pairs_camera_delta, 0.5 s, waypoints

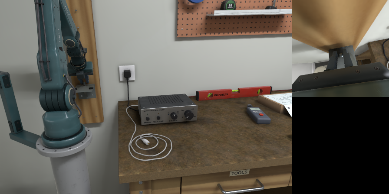R -312 -83 1035, -8 51 86, 99 -7 13, 19. Camera 1271, -3 -94 -34

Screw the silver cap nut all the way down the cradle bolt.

position x=+0 y=+0 z=+0 rotation rx=-0.4 ry=-30.0 rz=-10.7
